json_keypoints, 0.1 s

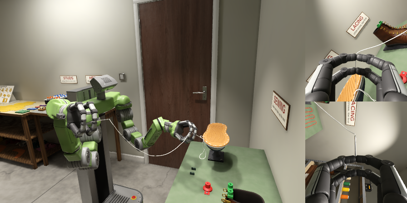R 497 -623 1256, 93 -36 1, 5 16 99, 0, tips 18 -7 130, 18 5 130, -18 6 130, -18 -6 130. L 721 -180 1055, 89 -44 7, -20 -54 -82, 0, tips 18 7 131, 18 -5 131, -18 -6 131, -18 6 131. Base. Camera 890 -1037 1444, -40 89 -24, 92 39 -5
{"right": {"points": [384.5, -580.7, 1255.1, 496.1, -625.0, 1245.8, 497.2, -621.8, 1265.5], "thumb": [18.4, -6.9, 129.7], "index": [18.4, 5.2, 130.2], "middle": [-18.4, 5.7, 130.2], "ring": [-18.4, -6.2, 129.8]}, "left": {"points": [613.8, -127.1, 1047.1, 719.1, -185.4, 1047.1, 723.2, -174.6, 1063.5], "thumb": [18.4, 6.6, 130.8], "index": [18.4, -4.9, 131.3], "middle": [-18.4, -5.6, 131.2], "ring": [-18.4, 5.8, 131.2]}, "base": [0.0, 0.0, 0.000]}

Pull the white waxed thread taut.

{"right": {"points": [396.6, -528.6, 1229.5, 512.2, -560.7, 1218.9, 512.0, -561.6, 1238.9], "thumb": [18.4, -4.7, 128.4], "index": [18.4, 1.8, 128.6], "middle": [-18.4, 1.4, 127.6], "ring": [-18.4, -1.9, 127.4]}, "left": {"points": [606.6, -101.4, 1076.6, 709.9, -161.1, 1092.8, 715.5, -145.1, 1103.5], "thumb": [18.4, 2.9, 128.7], "index": [18.4, 1.2, 127.8], "middle": [-18.4, 0.9, 127.7], "ring": [-18.4, -0.7, 127.7]}}
